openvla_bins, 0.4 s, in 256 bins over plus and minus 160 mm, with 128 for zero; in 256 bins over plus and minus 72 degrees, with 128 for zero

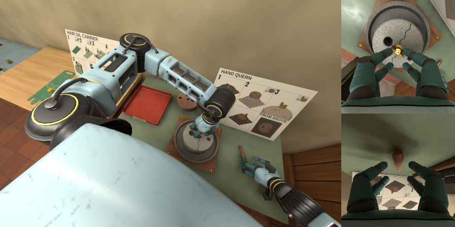R 382 235 552, 0 -17 99, -100 -1 0, 42, tips 19 -29 131, 19 29 131, -19 29 131, -19 -29 131. L 139 82 519, 0 50 86, 96 -26 15, 20, tips 19 18 131, 19 -18 131, -19 -18 131, -19 18 131. Base. Head 37 60. Camera 647, 0 -50 -86

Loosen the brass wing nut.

128 135 139 128 128 128 51 128 136 128 128 120 128 128 120 128 128 137 128 128 128 128 128 128 128 45 128 128 128 128 128 128 128 128 128 128 128 128 128 128 128 128 128
